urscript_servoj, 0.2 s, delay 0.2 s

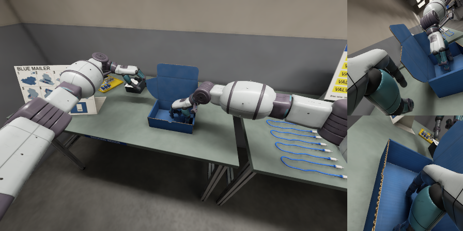R joints 99 40 -91 96 76 -44 1, 745 -36 23, 1 0 -100, 55 84 1, 52, tips 22 8 153, 21 107 155, 9 54 93. L joints 93 27 -51 39 120 -84 -85, 912 196 149, 4 -47 -88, -5 88 -47, 17, tips 22 -32 153, 23 -84 155, 9 -54 93. Torso joints 471. Base. Camera 199 -1 585, 72 0 -70, 0 -100 0
servoj([1.7220, 0.6988, -1.5852, 1.6822, 1.3331, -0.7597, 0.0168]) # right
rq_move(144) # right
set_thumb([0.022, 0.008, 0.153]) # right
set_index([0.021, 0.107, 0.155]) # right
set_middle([0.009, 0.054, 0.093]) # right
servoj([1.6246, 0.4764, -0.8857, 0.6757, 2.1020, -1.4671, -1.4821]) # left
rq_move(219) # left
set_thumb([0.022, -0.032, 0.153]) # left
set_index([0.023, -0.084, 0.155]) # left
set_middle([0.009, -0.054, 0.093]) # left
set_torso([0.471])
set_base([0.000, 0.000, 0.0000])

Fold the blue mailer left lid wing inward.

servoj([1.7195, 0.6790, -1.6000, 1.6570, 1.3400, -0.7814, 0.0051]) # right
rq_move(134) # right
set_thumb([0.021, 0.008, 0.153]) # right
set_index([0.023, 0.113, 0.155]) # right
servoj([1.5428, 0.5752, -0.8937, 0.9390, 2.1260, -1.3685, -1.3742]) # left
set_base([0.000, 0.000, 0.0003])
